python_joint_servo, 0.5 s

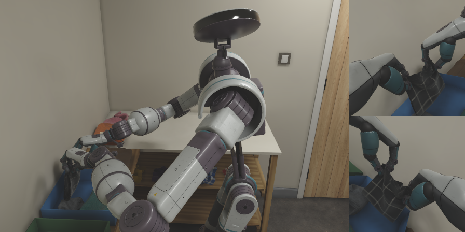R joints 44 44 -58 113 -2 -44 60, 701 -74 974, 51 18 -84, 79 28 54, 0, tips 27 55 151, 30 74 156, 6 68 155. L joints 56 47 -70 116 0 -44 67, 694 57 1003, 49 -21 -84, -78 33 -54, 0, tips 25 -50 152, 31 -70 154, 7 -64 150. Torso joints 560. Base. Camera 134 1260 1815, 7 -91 -41, -100 -7 0
right.servo_j([0.769, 0.765, -1.005, 1.979, -0.035, -0.768, 1.043])
right.gripper.move(0.000)
right.move_thumb(0.027, 0.055, 0.151)
right.move_index(0.030, 0.074, 0.156)
right.move_middle(0.006, 0.068, 0.155)
left.servo_j([0.979, 0.828, -1.219, 2.018, 0.002, -0.769, 1.171])
left.gripper.move(0.000)
left.move_thumb(0.025, -0.050, 0.152)
left.move_index(0.031, -0.070, 0.154)
left.move_middle(0.007, -0.064, 0.150)
torso.move(0.560)
base.move(0.000, 0.000, 0.000)

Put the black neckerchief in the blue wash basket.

right.servo_j([0.747, 0.757, -1.007, 1.959, -0.055, -0.754, 1.049])
right.move_thumb(0.028, 0.063, 0.147)
right.move_index(0.030, 0.068, 0.154)
right.move_middle(0.006, 0.068, 0.154)
left.servo_j([0.956, 0.825, -1.220, 2.000, -0.013, -0.743, 1.174])
left.move_thumb(0.028, -0.064, 0.147)
left.move_index(0.030, -0.062, 0.151)
left.move_middle(0.007, -0.062, 0.150)
